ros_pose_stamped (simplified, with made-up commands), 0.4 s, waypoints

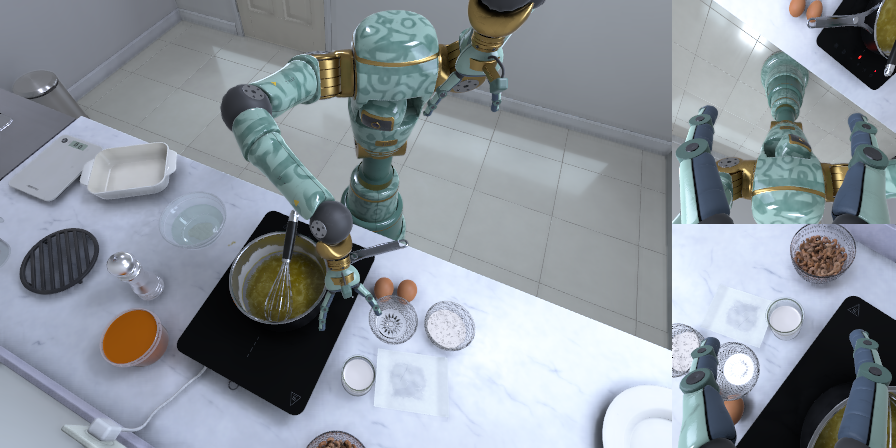R 577 -152 211, 66 12 -74, 17 -98 0, 83, tips 0 -50 96, 0 49 97. L 357 29 453, 0 0 -100, 0 -100 0, 83, tips 0 50 96, 0 -49 97. Camera 753 -183 800, -53 3 -85, 8 100 -1
right_pose: {position: {x: 0.5772, y: -0.1519, z: 0.2107}, orientation: {x: -0.930, y: -0.080, z: -0.357, w: 0.033}}
right_gripper: {position: 0.0832}
right_thumb: {thumb_x: 0.0000, thumb_y: -0.0495, thumb_z: 0.0964}
right_index: {index_x: 0.0000, index_y: 0.0491, index_z: 0.0968}
left_pose: {position: {x: 0.3575, y: 0.0289, z: 0.4534}, orientation: {x: -1.000, y: 0.000, z: 0.001, w: 0.001}}
left_gripper: {position: 0.0832}
left_thumb: {thumb_x: 0.0000, thumb_y: 0.0497, thumb_z: 0.0964}
left_index: {index_x: 0.0000, index_y: -0.0493, index_z: 0.0967}

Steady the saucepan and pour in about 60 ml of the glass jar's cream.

right_pose: {position: {x: 0.5893, y: -0.1501, z: 0.1792}, orientation: {x: -0.930, y: -0.081, z: -0.357, w: 0.033}}
right_index: {index_x: 0.0000, index_y: 0.0490, index_z: 0.0969}
left_pose: {position: {x: 0.3574, y: 0.0289, z: 0.4534}, orientation: {x: -1.000, y: 0.000, z: 0.000, w: 0.000}}
